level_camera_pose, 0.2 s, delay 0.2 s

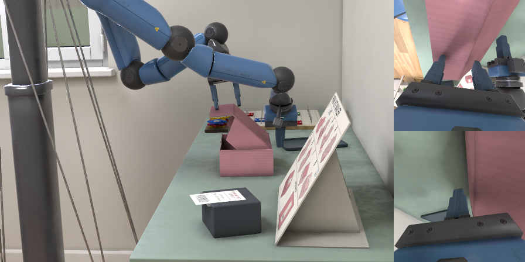R 239 440 1936, 2 91 41, -100 0 4, 0. L 82 317 1948, 12 93 -35, 99 -14 -4, 57. Base. Camera 517, -1 20 98, 100 4 0
R560610734502591541400500504000 L521579737512593465599486496057 B500500500

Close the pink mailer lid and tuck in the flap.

R557611735502591541400500506002 L521581737511593464599487495057
